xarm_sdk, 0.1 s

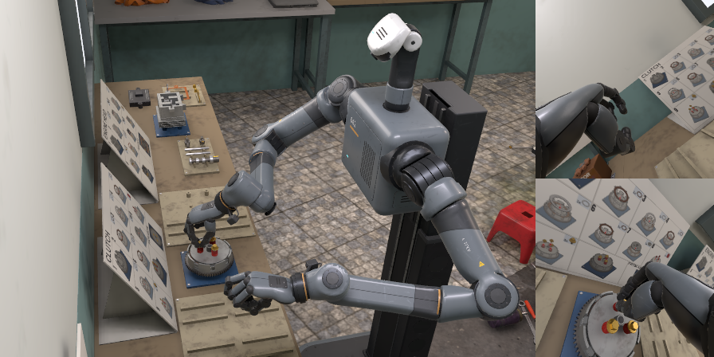R 553 -40 96, 5 -1 -100, 90 -43 5, 2, tips 19 39 123, 24 54 125, 6 60 125, -14 43 56. L 529 308 197, 64 -12 -76, -74 14 -66, 13, tips 17 -26 108, 26 -67 110, 6 -44 75, -13 -40 67. Base. Camera 731 1221 1154, -23 -80 -55, -97 25 4
right.set_servo_cartesian([553.3, -40.3, 96.1, 177.2, -0.7, 64.8])
right.set_gripper_position(14)
right.move_thumb(19.3, 39.1, 122.7)
right.move_index(24.1, 53.9, 124.9)
right.move_middle(5.6, 60.3, 125.0)
right.move_ring(-13.6, 43.0, 56.4)
left.set_servo_cartesian([529.5, 307.7, 197.1, -139.0, -0.3, -100.6])
left.set_gripper_position(117)
left.move_thumb(17.2, -25.7, 108.0)
left.move_index(25.8, -67.0, 109.5)
left.move_middle(5.6, -43.8, 75.0)
left.move_ring(-13.1, -40.1, 66.7)
base.move(0.0, 0.0, 0.0)

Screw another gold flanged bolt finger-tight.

right.set_servo_cartesian([553.2, -42.2, 96.7, 177.2, -0.7, 66.8])
right.set_gripper_position(22)
right.move_thumb(19.3, 38.2, 122.6)
right.move_index(24.1, 54.9, 124.8)
right.move_middle(5.6, 61.3, 125.0)
right.move_ring(-13.5, 41.5, 56.9)
left.set_servo_cartesian([528.6, 306.6, 197.9, -139.0, -0.2, -100.6])
left.move_thumb(17.2, -25.8, 108.0)
left.move_index(26.0, -67.1, 109.5)
left.move_middle(5.6, -43.8, 75.1)
left.move_ring(-13.3, -40.1, 65.9)
